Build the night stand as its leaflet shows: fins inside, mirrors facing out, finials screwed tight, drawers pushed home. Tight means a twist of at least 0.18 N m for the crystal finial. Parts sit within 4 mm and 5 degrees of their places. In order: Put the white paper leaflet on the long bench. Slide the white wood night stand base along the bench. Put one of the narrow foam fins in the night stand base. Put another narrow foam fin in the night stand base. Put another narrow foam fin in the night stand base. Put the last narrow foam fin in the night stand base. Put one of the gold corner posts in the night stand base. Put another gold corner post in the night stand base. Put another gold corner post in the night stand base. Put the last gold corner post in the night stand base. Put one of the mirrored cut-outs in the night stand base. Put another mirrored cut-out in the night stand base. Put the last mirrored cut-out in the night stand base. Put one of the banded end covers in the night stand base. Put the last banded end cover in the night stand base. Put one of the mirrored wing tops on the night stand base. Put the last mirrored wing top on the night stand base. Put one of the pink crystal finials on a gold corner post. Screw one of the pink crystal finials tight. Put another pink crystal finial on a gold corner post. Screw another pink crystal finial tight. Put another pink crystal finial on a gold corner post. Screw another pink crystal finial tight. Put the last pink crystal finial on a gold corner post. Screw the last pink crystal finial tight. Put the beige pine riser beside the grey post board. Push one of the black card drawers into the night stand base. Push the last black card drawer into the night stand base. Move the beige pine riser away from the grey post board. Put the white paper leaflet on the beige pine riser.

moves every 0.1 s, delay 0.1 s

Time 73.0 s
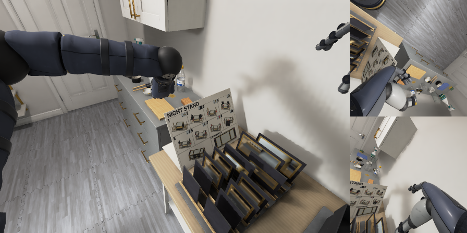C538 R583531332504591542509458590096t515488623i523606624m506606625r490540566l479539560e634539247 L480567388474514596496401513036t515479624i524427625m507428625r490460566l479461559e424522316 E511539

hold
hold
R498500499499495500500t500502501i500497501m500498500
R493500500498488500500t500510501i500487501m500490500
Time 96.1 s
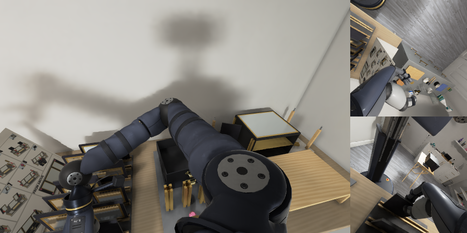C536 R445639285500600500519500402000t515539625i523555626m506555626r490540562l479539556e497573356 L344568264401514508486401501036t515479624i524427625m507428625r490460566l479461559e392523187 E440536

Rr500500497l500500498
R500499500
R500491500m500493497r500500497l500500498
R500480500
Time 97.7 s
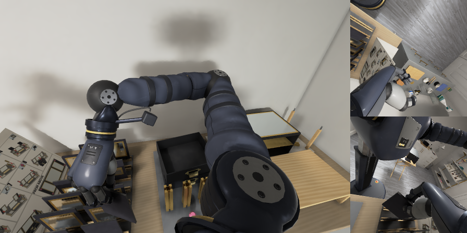C536 R466590302499600499469499405000t515539625i523556625m506554626r490542556l478541551e541554360 L344568263401514508486401501036t515479624i524427625m507428625r490460566l479461559e392523187 E440536

R547498540500527499500
R548498540500526499500
R549499541501526499500e574513449
R549500541501526499500e562514446
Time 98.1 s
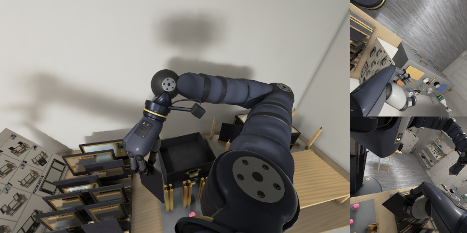C536 R487590320499600500435499424000t515539625i523556625m506554626r490542556l478541551e578558343 L344568264401514508486401501036t515479624i524427625m507428625r490460566l479461559e392523187 E440536

R549500541500525499500e551514445
R548499542500525499500e541512447
R548499542500526499500
R548499542501526499500
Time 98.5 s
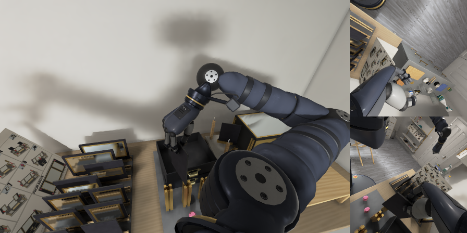C536 R508589337499600499411499455000t515539625i523556625m506554626r490542556l478541551e596563319 L344568264401514508486401501036t515479624i524427625m507428625r490460566l479461559e392523187 E440536

R549499542501525499500
R550500542500525499500e512503469
R549500542500526499500t499510497e509503474
R548500542501526499500e506500480
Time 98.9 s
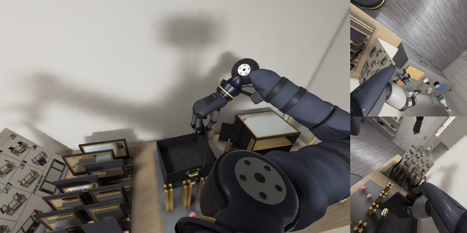C536 R529589355499600499400499491000t515539625i523556625m506554626r490542556l478541551e602565304 L344568264401514508486401501036t515479624i524427625m507428625r490460566l479461559e392523187 E440536

R549500542501526499500e504497486
R549500542500526499500
R549499542500526499500
R549499543501527499500
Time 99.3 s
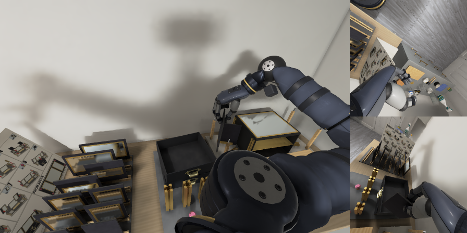C536 R550589372499600499404500530000t515539625i523556625m506554626r490542556l478541551e604564300 L344568264401514508486401501036t515479624i524427625m507428625r490460566l479461559e392523187 E440536

R549500543501528499500
R548500542501528499500
R545500540500529499500
R540502536500528499500
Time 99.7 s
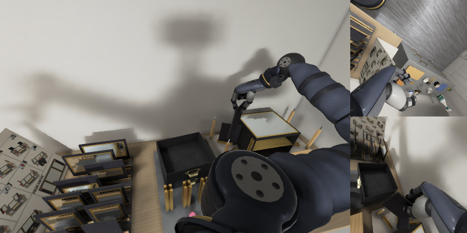C536 R568589387499600499421500562001t515539625i523556625m506554626r490542556l478541551e604561300 L344568264401514508486401501036t515479624i524427625m507428625r490460566l479461559e392523187 E440536

R527514525501521499500
R514527513501513499500
R505537505501507499500
R501543502
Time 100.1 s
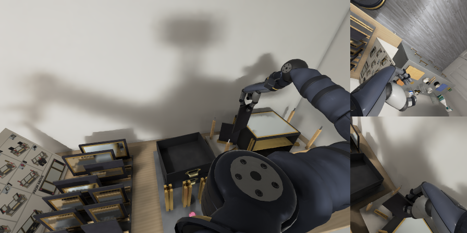C536 R579599396499600500442500581001t515539625i523556625m506554626r490542556l478541551e604562301 L344568264401514508486401501036t515479624i524427625m507428625r490460566l479461559e392523187 E440536

R499545501
R499545500
R500545500t499510496i500497499m500493496
R500542500e497520499
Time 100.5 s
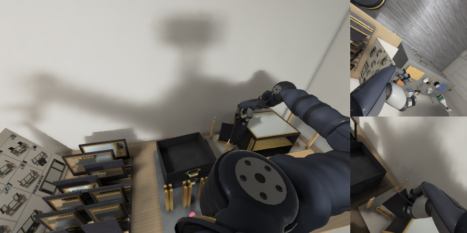C536 R578619396500600500442500581000t515539625i523556625m507554626r490542556l478541551e603569300 L344568264401514508486401501036t515479624i524427625m507428625r490460566l479461559e392523187 E440536

R500534500e497517500
R500525500e497513502
R500513499
hold
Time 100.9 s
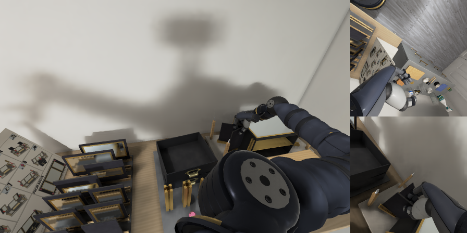C536 R578630396500600500442500581000t515539625i524555625m507553625r490542556l478541551e602574300 L344568264401514508486401501036t515479624i524427625m507428625r490460566l479461559e392523187 E440536

hold
R500499500
R500500500500499500500
R501501501499497501500
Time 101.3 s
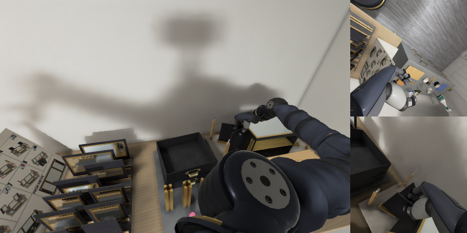C536 R578630396500600500442500581000t515539625i524555625m507553625r490542556l478541551e602575300 L344568264401514508486401501036t515479624i524427625m507428625r490460566l479461559e392523187 E440536

R502501502498495502500
R501501502498494503500
R501502502499494503500
R501503501
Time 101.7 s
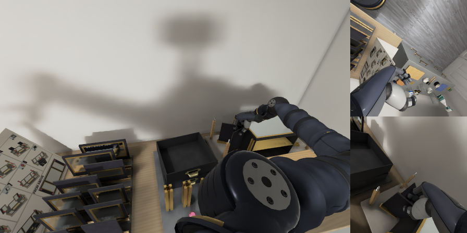C536 R579631397496600498435499576000t515539625i524555625m507553625r490542556l478541551e601577303 L344568264401514508486401501036t515479624i524427625m507428625r490460566l479461559e392523187 E440536

R500504500
R499505500500500499500
R499506499501500498500
R498506498502500498500
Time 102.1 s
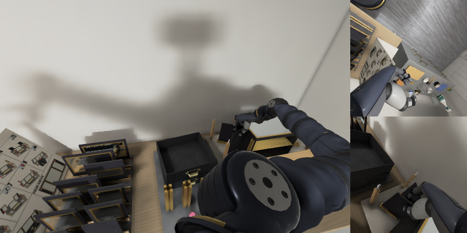C536 R579633397497600498434500576000t515539625i524555625m507553625r490542556l478541551e601578303 L344568264401514508486401501036t515479624i524427625m507428625r490460566l479461559e392523187 E440536

R498506498502500497500
R498507498502500498500
R499508499
hold
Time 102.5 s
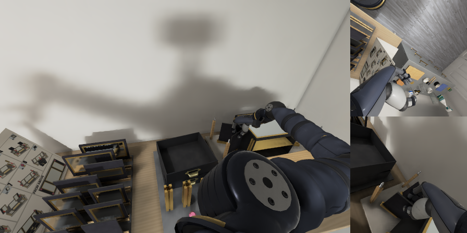C536 R578636396500600501434500576000t515539625i524555625m507553625r490542556l478541551e601579302 L344568264401514508486401501036t515479624i524427625m507428625r490460566l479461559e392523187 E440536

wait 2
Rt499508498m499495498
Rt500503499i500499500m500498499
Rt500499500i500501500m500501500
Rt500498500i500502500m500502500
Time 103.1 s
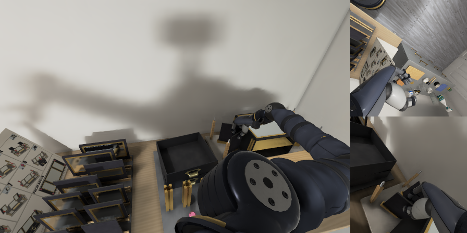C536 R578637397500600501434499575003t515538625i524556625m507554626r490542556l478541551e601579302 L344568264401514508486401501036t515479624i524427625m507428625r490460566l479461559e392523187 E440536

Rt500497500i500504500m500503500
Rt500496500i500505500m500504500
Rt500494500i500505500m500507500r500500503l500499501
Rr500499504l501498505
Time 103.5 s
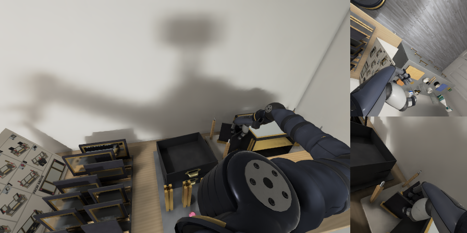C536 R578637397500600501434500575012t515533625i524561625m507559625r490542557l478541551e601579302 L344568264401514508486401501036t515479624i524427625m507428625r490460566l479461559e392523187 E440536

Rm499504500r500500505l500499504
Rt500499499r500500504l500499503
R500499500r500500503l500500502
R500492500
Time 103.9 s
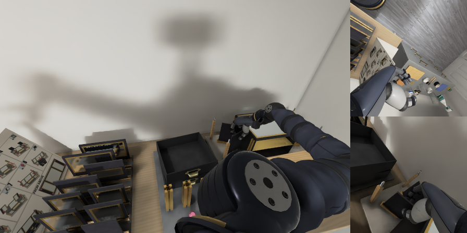C536 R578637397500600501434500575018t515531624i524563625m506563625r490542562l478539556e601579302 L344568264401514508486401501036t515479624i524427625m507428625r490460566l479461559e392523187 E440536

R500484500r500500502l501500502
R500476499
R500471499500500499500l500500502
R500473499r500499501l500500502
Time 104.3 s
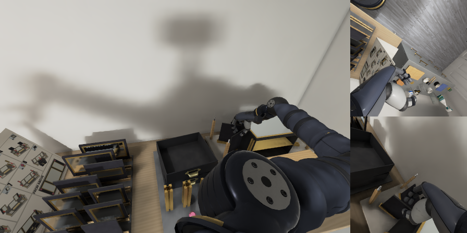C536 R578627396500600501434500575018t515530624i524563625m506563625r490542564l479539558e602574301 L344568264401514508486401501036t515479624i524427625m507428625r490460566l479461559e392523187 E440536

R500480500
R500489500r500499501
Rr500499501
hold
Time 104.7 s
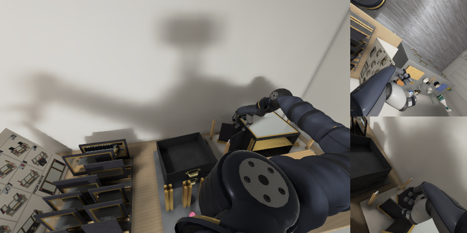C536 R578622396501600501434500575018t515530624i524563625m506563625r490540566l479539560e602572301 L344568264401514508486401501036t515479624i524427625m507428625r490460566l479461559e392523187 E440536

hold
R496494498500496500500
R490488494500491500500
R478484487500486500500
R468484479500482500500
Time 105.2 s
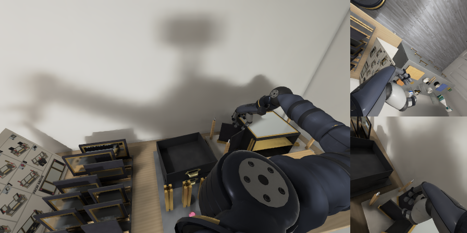C536 R576619395501600501430500571018t515530624i524563625m506563625r490540566l479539560e602571301 L344568264401514508486401501036t515479624i524427625m507428625r490460566l479461559e392523187 E440536

R457485473500478500500
R449487469500476500500
R445489467499476501500
R445492466499476501500
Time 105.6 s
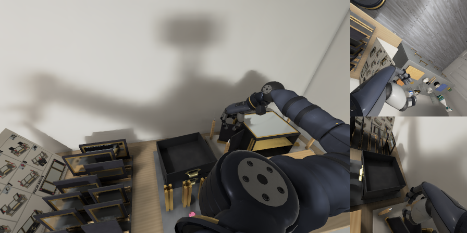C536 R556612383501600501409500542018t515530624i524563625m506563625r490540566l479539560e603570301 L344568264401514508486401501036t515479624i524427625m507428625r490460566l479461559e392523187 E440536

R445493466499476501500e497502510
R445494466499477500500e496502514
R444495466500477500500e494501519
R444496466500477501500e491498525
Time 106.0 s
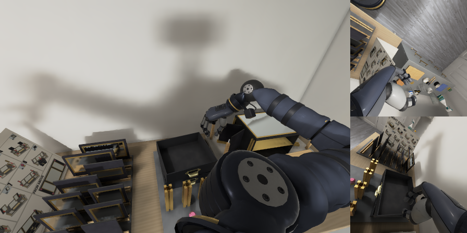C536 R532609368501600501400501509018t515530624i524563625m506563625r490540566l479539560e601570307 L344568264401514508486401501036t515479624i524427625m507428625r490460566l479461559e392523187 E440536

R444497466499478501500e488497530
R445498466499478500500e485495535
R445498466499478500500e480495540
R445499466499478501500
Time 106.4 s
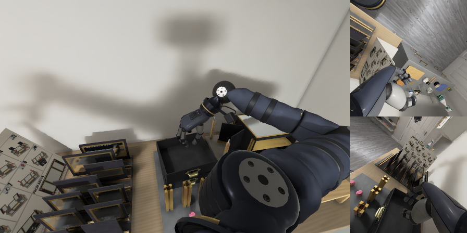C536 R508608354501600501403501475018t515530624i524563625m506563625r490540566l479539560e594568322 L344568264401514508486401501036t515479624i524427625m507428625r490460566l479461559e392523187 E440536

R444498467500478501500
R444499466500478501500
R444500466500478501500
R445501466499478501500
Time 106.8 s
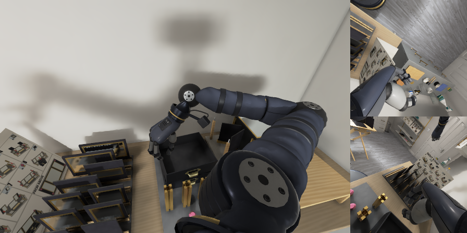C536 R484608339500600501416500445018t515530624i524563625m506563625r490540566l479539560e577561343 L344568264401514508486401501036t515479624i524427625m507428625r490460566l479461559e392523187 E440536

R445501466499478500500
R444501467500478500500
R444502467500478501500e422484529
R444503466500478501500e418485520
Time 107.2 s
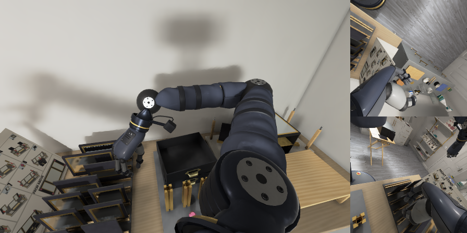C536 R461608324501600500439501421018t515530624i524563625m506563625r490540566l479539560e546554359 L344568264401514508486401501036t515479624i524427625m507428625r490460566l479461559e392523187 E440536

R444503466500478501500e417487511
R444504466500477501500
R444505467500477501500
R445507467499476501500
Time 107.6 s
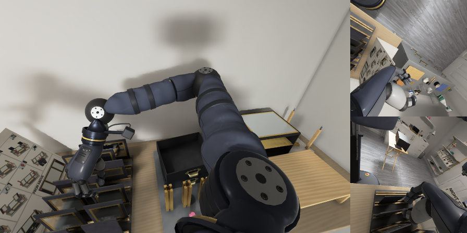C536 R437610310500600500470500405018t515530624i524563625m506563625r490540566l479539560e509551361 L344568264401514508486401501036t515479624i524427625m507428625r490460566l479461559e392523187 E440536

R446509467499475501500e420508475
R448513468500475501500e424508467
R458520473501478501500
R471526481500482500500
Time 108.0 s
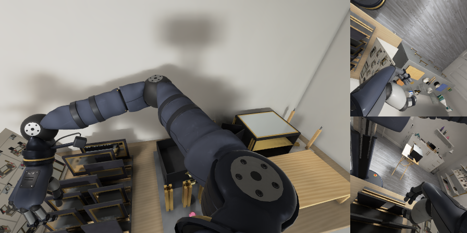C536 R414615296500600500506500400018t515530624i524563625m506563625r490540566l479539560e478556348 L344568264401514508486401501036t515479624i524427625m507428625r490460566l479461559e392523187 E440536

R486526491500489501500
R497523498
R501514502
hold
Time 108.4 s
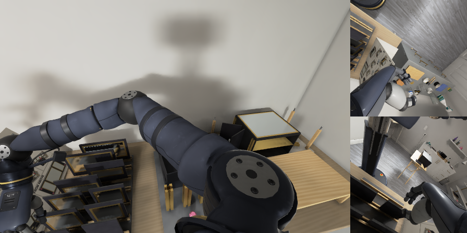C536 R409624292500600500519500402018t515530624i524563625m506563625r490540566l479539560e472561344 L344568264401514508486401501036t515479624i524427625m507428625r490460566l479461559e392523187 E440536

hold
hold
hold
R500507500
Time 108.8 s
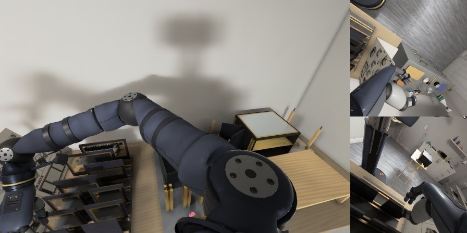C536 R409626293499600500519500402018t515530624i524563625m506563625r490540566l479539560e472562344 L344568264401514508486401501036t515479624i524427625m507428625r490460566l479461559e392523187 E440536

R500515500e496505497
R500521499
R499522499
R500521500
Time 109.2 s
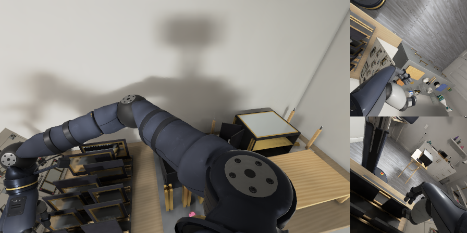C536 R408631292499600500519500402018t515530624i524563625m506563625r490540566l479539560e471564343 L344568264401514508486401501036t515479624i524427625m507428625r490460566l479461559e392523187 E440536

R501517500
R501510500501500500500
hold
R500500500500500500500
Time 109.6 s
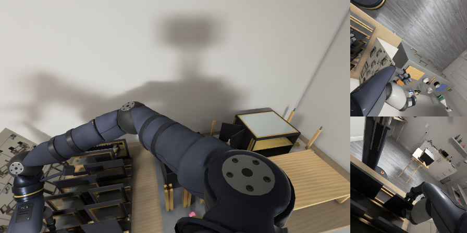C536 R409638292500600500519501402018t515530624i524563625m506563625r490540566l479539560e471568341 L344568264401514508486401501036t515479624i524427625m507428625r490460566l479461559e392523187 E440536

Rt500503500i500496500m500495500
Rt500504500
Ri500495500m500494500
Rt500503500i500495500m500494500
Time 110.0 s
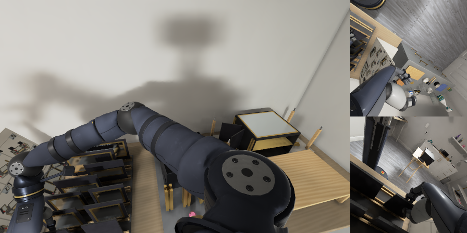C536 R408638292500600500519500402010t515534624i524559625m506558626r490540566l479539560e471568342 L344568264401514508486401501036t515479624i524427625m507428625r490460566l479461559e392523187 E440536

Rt500503500i500495500m500494500
Rt500503501i500495500m500494500
Rt500504500i500495500
Rt500503499i499499499m500498498
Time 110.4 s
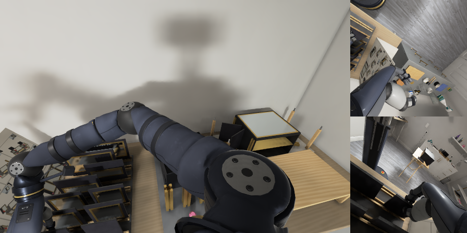C536 R408638292500600500519500402003t515535625i524553626m506552626r490540566l479539560e471568342 L344568264401514508486401501036t515479624i524427625m507428625r490460566l479461559e392523187 E440536

Rt500507497i499498498m500497497r500500497l500500498
Rt501509496l501500497
Rt501509497i499496499m499495498r500500497
Rr500500497l501501497
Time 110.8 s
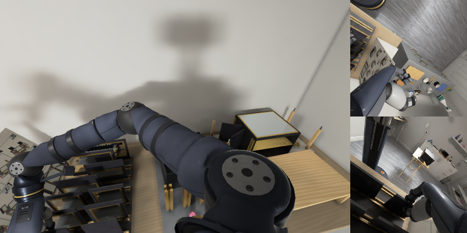C536 R409638292500600500519500402001t515537624i524553625m507553625r490540563l479539557e471568342 L344568264401514508486401501036t515479624i524427625m507428625r490460566l479461559e392523187 E440536

Rr500500497
Rr500500497l500500498
Rr500500497l500500498
R500498500
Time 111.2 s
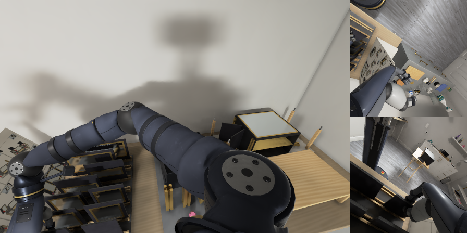C536 R408638292500600500519500402001t515536624i523552625m506552625r490540559l479540554e471568342 L344568264401514508486401501036t515479624i524427625m507428625r490460566l479461559e392523187 E440536

R500490500r500501498l500501498
R500479500e501486503
R500465500e502480504
R500452500r499501499l500501498e504475505
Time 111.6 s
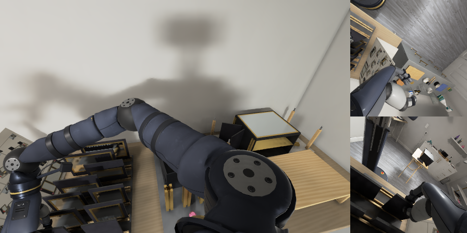C536 R408630292500600500519500402001t515537624i523553625m506552625r490541558l479541552e471564343 L344568264401514508486401501036t515479624i524427625m507428625r490460566l479461559e392523187 E440536

R500443500e503471504 Le501499500
R500439500e502470502
R500441500t500508498r500501499e502470500
R500446500e502474499
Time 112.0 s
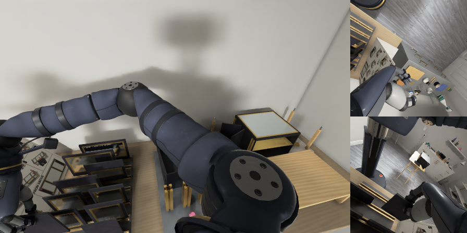C536 R408605292499600500519500402001t515537624i523553625m506552625r490542557l478542551e473551344 L344568264401514508486401501036t515479624i524427625m507428625r490460566l479461559e392522187 E440536

R501460500e500482498
R500473500e500487498
R500487500
hold
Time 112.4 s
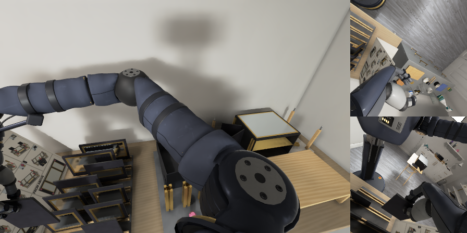C536 R408592293500600500519500402001t515537624i523553625m506552625r490542556l478542551e473545343 L344568264401514508486401501036t515479624i524427625m507428625r490460566l479461559e392522187 E440536

hold
hold
B500500503
B500500512
R500500500 L500500500 B500500524
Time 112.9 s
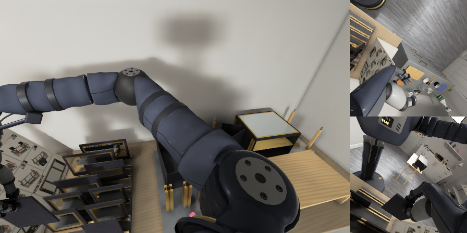C536 R408592292500600500519500402001t515537624i523553625m506552625r490542556l478542551e473545343 L344568263401514508486401501036t515479624i524427625m507428625r490460566l479461559e392522187 E440536

L499500498 B500500536
R499500498 B500500546
B500500556
R500500498 L500500498 B500500564
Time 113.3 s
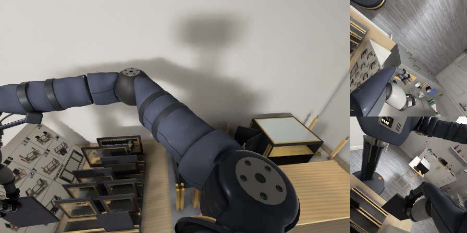C536 R408592292500600500519500402001t515537624i523553625m506552625r490542556l478542551e473545343 L344568263401514508486401501036t515479624i524427625m507428625r490460566l479461559e392522187 E440536

B500500571
R500499499 B500500575
B500500578
L500499499 B500500578
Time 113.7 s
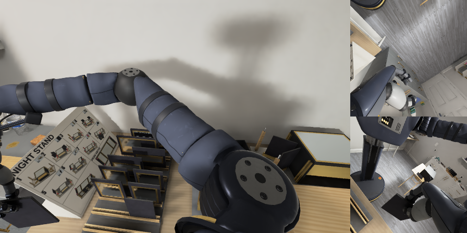C536 R408592292500600500519500402001t515537624i523553625m506552625r490542556l478542551e473545343 L344568263401514508486401501036t515479624i524427625m507428625r490460566l479461559e392522187 E440536

R500500499 B500500577
B500500574
B500500568
B500500561
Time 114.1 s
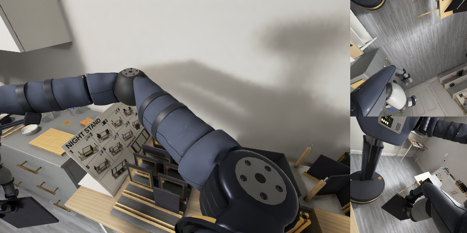C536 R408592292500600500519500402001t515537624i523553625m506552625r490542556l478542551e473545343 L343568263401514508486401501036t515479624i524427625m507428625r490460566l479461559e392522187 E440536

B500500552
R502500501 L501500501 B500500542
L501500502 B500500531
B500500519
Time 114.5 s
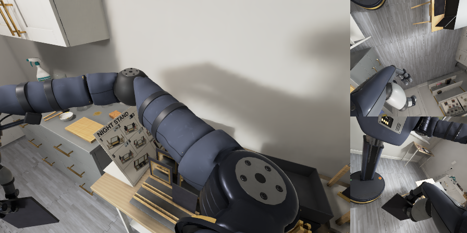C536 R408592292500600500519500402001t515537624i523553625m506552625r490542556l478542551e473545344 L343568263401514508486401501036t515479624i524427625m507428625r490460566l479461559e392522187 E440536

R501499502 L502500502 B499500508
Rt500509497i500498499r500501500 L502500502 B494500501
B485500499
B474500499
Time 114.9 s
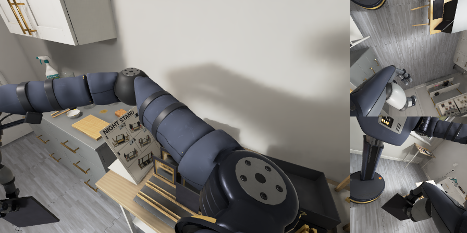C536 R409593292500600500519500402001t515537624i524553625m506552625r490543556l478542551e474545342 L344569263401514508486401501036t515479624i524427625m507428625r490460566l479461559e393522186 E440536

R504498498 B464500499
B455500499
L503497498 B447500499
B441500499
